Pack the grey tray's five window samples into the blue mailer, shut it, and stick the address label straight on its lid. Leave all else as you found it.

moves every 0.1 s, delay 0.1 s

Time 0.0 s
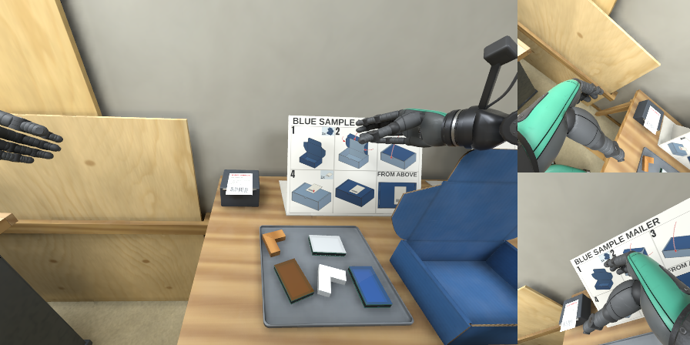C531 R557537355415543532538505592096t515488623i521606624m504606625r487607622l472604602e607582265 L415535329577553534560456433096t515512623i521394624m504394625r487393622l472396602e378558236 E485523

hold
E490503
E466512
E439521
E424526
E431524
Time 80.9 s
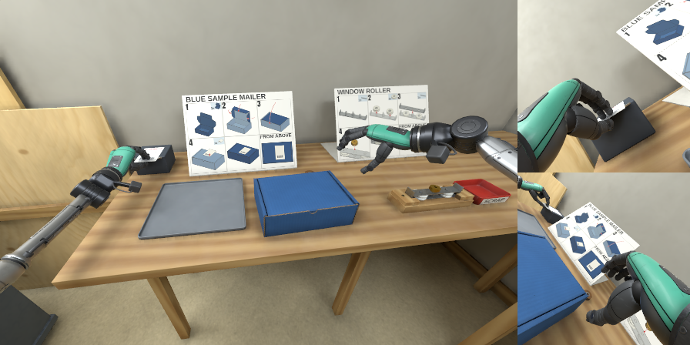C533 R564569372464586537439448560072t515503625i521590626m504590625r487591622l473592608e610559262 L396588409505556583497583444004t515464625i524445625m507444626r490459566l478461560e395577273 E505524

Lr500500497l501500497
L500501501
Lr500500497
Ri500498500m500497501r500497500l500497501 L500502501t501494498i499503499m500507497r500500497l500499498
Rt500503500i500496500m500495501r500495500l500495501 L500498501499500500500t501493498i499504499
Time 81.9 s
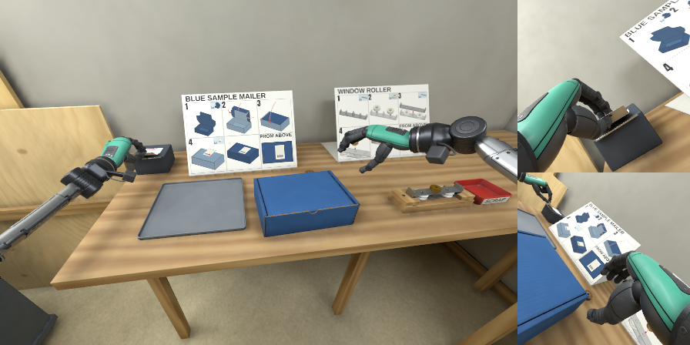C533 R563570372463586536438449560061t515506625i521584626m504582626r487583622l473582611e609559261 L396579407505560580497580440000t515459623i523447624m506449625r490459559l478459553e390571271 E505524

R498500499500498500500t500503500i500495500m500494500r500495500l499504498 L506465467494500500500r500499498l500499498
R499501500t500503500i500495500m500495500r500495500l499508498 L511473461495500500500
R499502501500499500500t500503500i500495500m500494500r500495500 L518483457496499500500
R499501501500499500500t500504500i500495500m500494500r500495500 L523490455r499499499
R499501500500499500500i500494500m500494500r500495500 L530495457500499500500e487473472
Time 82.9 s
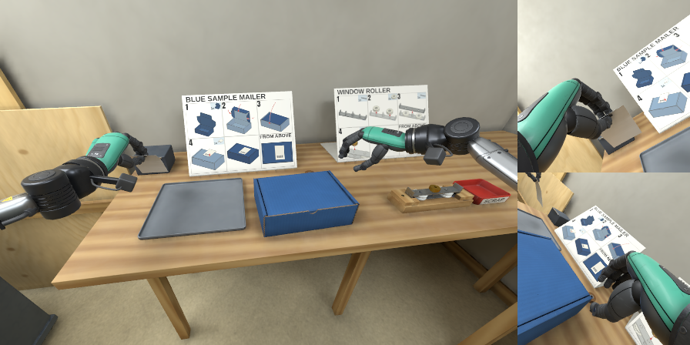C533 R562571373461586534435449556033t515517625i521568626m504564626r487567622l472590609e607560264 L423563368502565576500576435000t515459623i523448625m506449625r490457556l478458551e371546247 E505524

R498501500500499500500t500506500i500494500m500494500r500495500 L552501490503500499500
R498501500500499500500t500506500i500494500m500494500r500494500 L553501493504500499500e522547527
R499501500500499500500t500506500i500493500m500494500r500494500 L553501495504500499500
R499501500500498500500t500506499i500493499m500494499r500494500 L553501495503500499500
R499501501t500507499i500493499m500495499r500494500 L553501495503500499500
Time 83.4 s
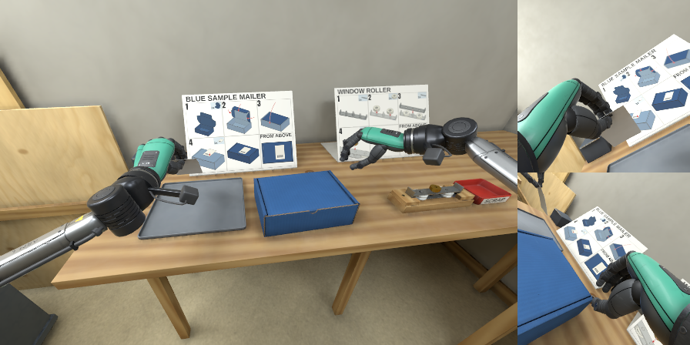C533 R561572373461586533434449555015t515526625i521558626m504554626r487559622l472590609e607560265 L451564363502560580502580440000t515459623i523448625m506449625r490457556l478458551e381568258 E505524

R498501501500499500500t500506500i500494500r500494500 L553501495503500499500e540532527
R498501500500499500500t500504500r500495500 L553501495504500499500e542527526
R499500500500499500500t500504500i500497500 L553501494504500499500e544523523
R499501500500499500500t500505500 L553502494503500498500e546520521
R499500500501498500500 L553501495503500498500e547516519
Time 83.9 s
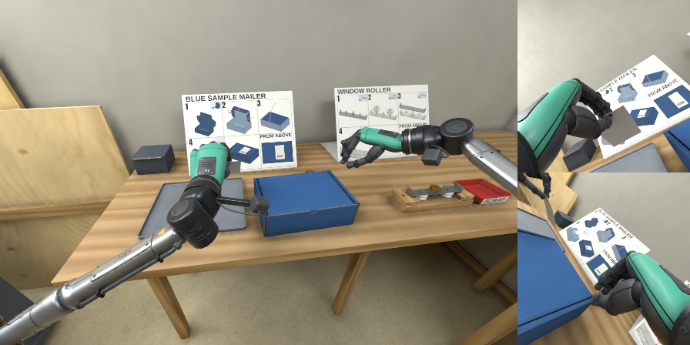C533 R560572373460586532433449554002t515533624i521551626m504550625r488552622l472590609e605560266 L480564360503555583504583445000t515459623i523448625m506449625r490457556l478458551e403586272 E505524

R499502500t500505500 L553502495503500499500e547513516
R498501500500499500500t500505500 L553502495504500499500e547509514
R498501500t500505500 L553502494504500499500e547506512
R498501500500499500500t500505500 L552502494503500499500e547503509
R499500501500498500500t500504499i500497499m500499500 L550501495503500499500e545500507
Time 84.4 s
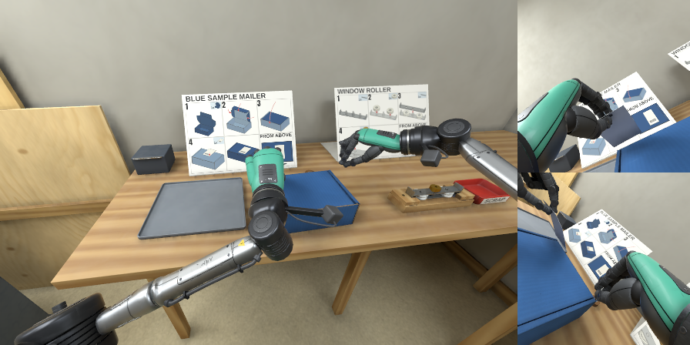C533 R559573373459586532432448552000t515540625i521551626m504550625r488551622l472590609e605560267 L509565357504550587506586450000t515459623i523448625m506449625r490457556l478458551e429592281 E505524

R499500500t501507497i499495498m500498499 L546501495503500499500e541497505
R499501500t500503498i499497499m500499500 L536501496
R499500500500499500500 L523500497501500499500
R499500500t500504499i500497499 L510500499
L502500500
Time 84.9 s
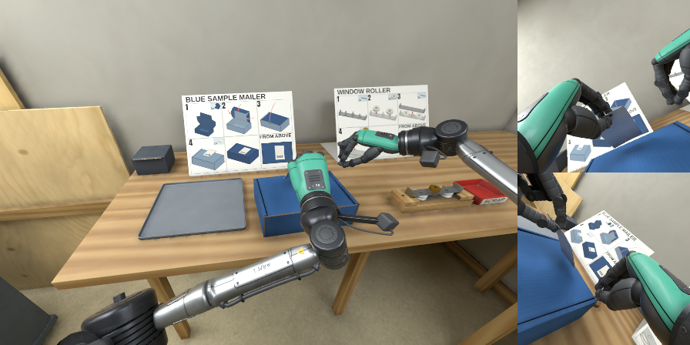C533 R559574374458586531431448550000t515540624i521551626m504550625r488551622l472590609e603561268 L529566355504546589508588454000t515459623i523448625m506449625r490457556l478458551e448591283 E505524

Rt501504499
hold
L500500500
R498500500 L500503502
R495501500500499500500 L500506503
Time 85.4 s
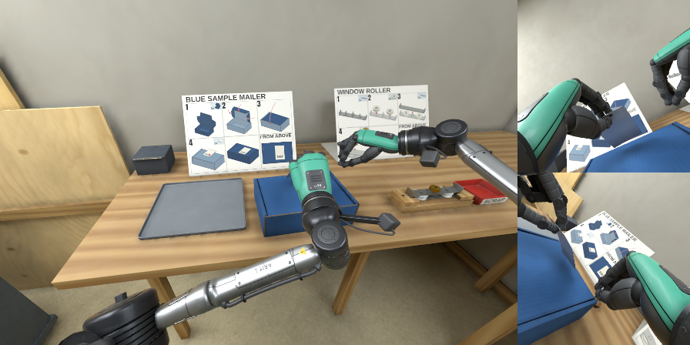C533 R559574374458586531431448550000t515541624i521551626m504550625r488551622l472590609e603561268 L529566356504546589508588453000t515459623i523448625m506449625r490457556l478458551e449591283 E505524

R490503499500498500500 L500509504499500500500
R487503499500497500500 L500512503498500500500
R486504499500497500500 L500513499497500500500
R485504500500496500500 L501513495496500499500
R484504499500496500500 L502513492494500499500t500490496i499506497
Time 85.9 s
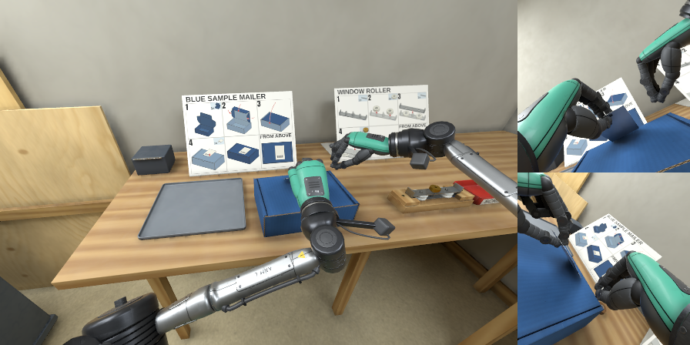C533 R553576373457586529428448547000t515541624i521551626m504550625r488551622l472590609e602562269 L529572356504549587508587450000t515459623i523448625m506449625r490457556l478458551e449593281 E505524

R484504499500497500500 L502513492493500499500
R483505499500497500500 L501513493493500499500e501503497
R481505498500496500500 L500513494493500499500
R476506496500496500500 L500509496494500499500
R469507493500496500500e495503503 L500506498496500499500
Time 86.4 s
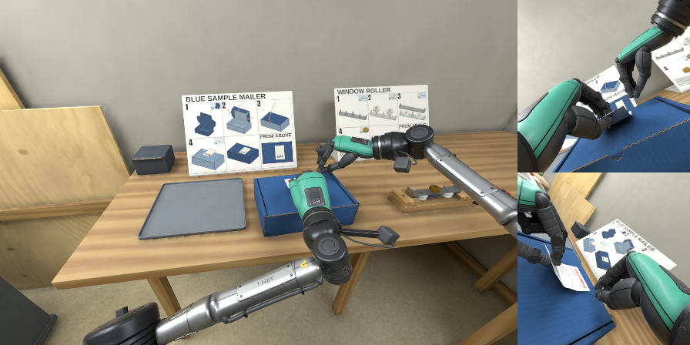C533 R543578373455586525425448542000t515541624i521551626m504550625r488551622l472590609e598563272 L530580352505560580509579440000t515460623i523448624m506449625r490457556l478458551e449595279 E505524

R468508492500496500500
R470509492500497500500 L500501500499500500500
R478509494500498500500
R488506497
hold
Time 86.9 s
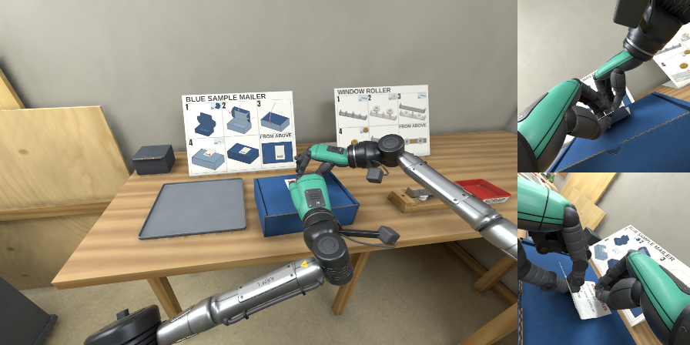C533 R528583369454586523423449538000t515541624i521551626m504550625r488551622l472590609e595566273 L530581352505562578510578438000t515460623i523448624m506449625r490457556l478458551e450595278 E505524

R499501499 L500499499
hold
hold
R500500500
R500506500
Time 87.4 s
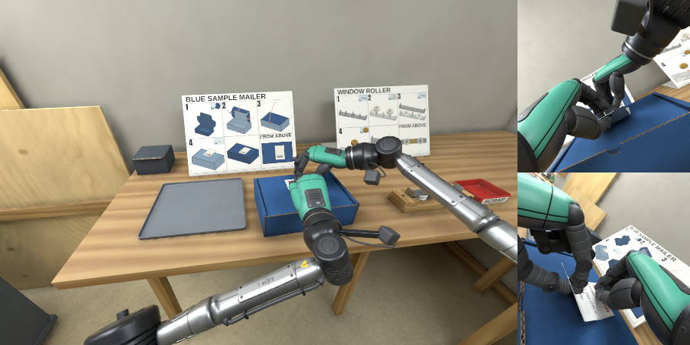C533 R528584369454586523423448538000t515541624i521551626m504550625r488551622l472590609e595567273 L530581352505562578510578438000t515460623i523448624m506449625r490457556l478458551e450595278 E505524

R500511500
R500512500
R500511500t501506498i499494498m500498499
R499510501t501508497i499492497m500497498
R498509501
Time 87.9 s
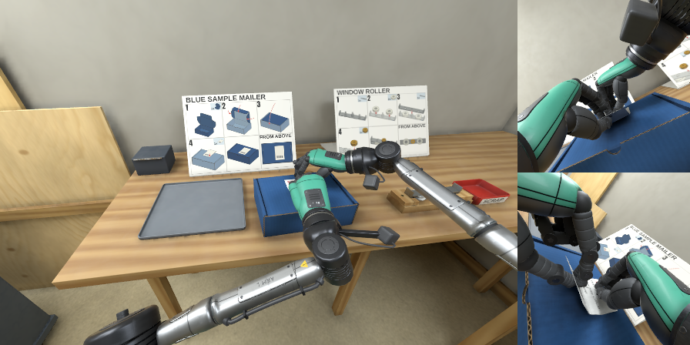C533 R528586370453585523423448537000t515545623i521553627m504550625r488551622l472590609e594568273 L530581352505562578510578438000t515460623i523449624m506449626r490457556l478458551e450596279 E505524

Rt500505498 Li499504499
Ri499492497m500497499
Rt500504498 Lt500492497i499503499m499505497
Lt500497499i500501499m500502499
Rt500503498 L499499502499500499500t500501500i500499500m500499500
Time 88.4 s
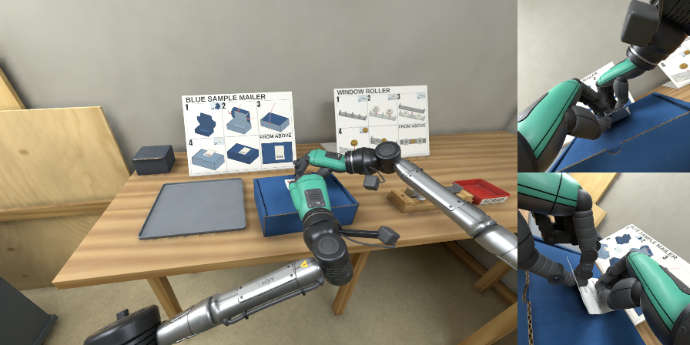C533 R528586369453585523423448537000t515546622i522553626m504550625r488551622l472590609e594568273 L530581352505562578510578438000t515460623i523449624m506449626r490457556l478458551e450596279 E505524

Rt500499500m500498499r500495500 L499498504497500499500t500501500m500499500
R498506501i499491497 L499498504496500500500t500502500i500498500m500498500
L499499504494500499500t500503500i500497500m500497500
Rt500502500i499494498r500503499 L499500504491500498500t500507500i500494500m500493500r500501501l500501501
Rt501503500i499494498 L500502503487500498500t500508501i501494501m500492500r500501504l500500503
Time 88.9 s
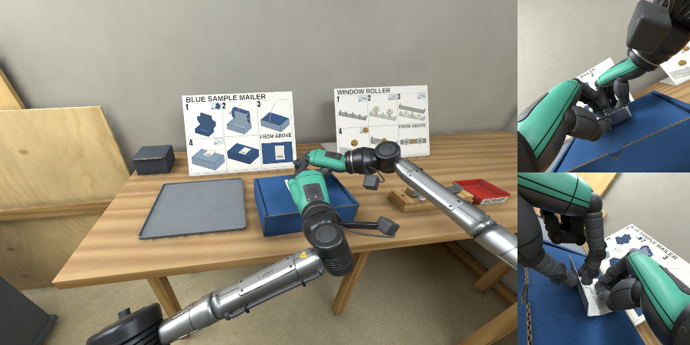C533 R528586369453585523423448537000t515545622i522552626m504550625r488547622l472590609e594568273 L530581353506568573511572432002t515463623i523446624m506446626r490457556l478458551e451595279 E505524

R498506500t501505499i499492497 L500503501486500498500t500508501i501494501l500501504
Rt501506499m501498499 L498503494488500498500t500506501r500501507l501503504
R498506501 L495501488492500499500t500504500l501502504
L485497484497501500500t500503500r500501505e487505497
Rt500501500i498489496r500496500 L475494483501503501500r500500502e473507496
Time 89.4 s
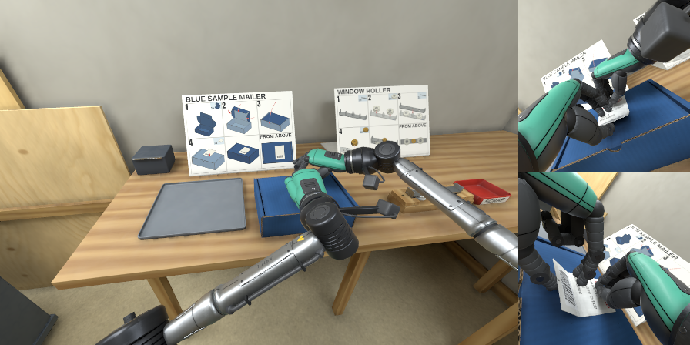C533 R528586369453585523423448537000t516547622i522554627m504550625r488550621l472590609e594568273 L528582350508581558512557419017t515471624i524439625m506438626r490459564l478461557e454595277 E505524

L468495491504507503500r500500502l501500502e461507496
Ri498492497m500498499r500501500 L467497501505510505500t498500500e454503496
Rt500502499i499491497 L471499508504513506500t497498500
Rt501500500i499490497r500501501 L478502511503515507500t495497499
Ri499489496m500497499r500498501 L485507510503513506500t496497499
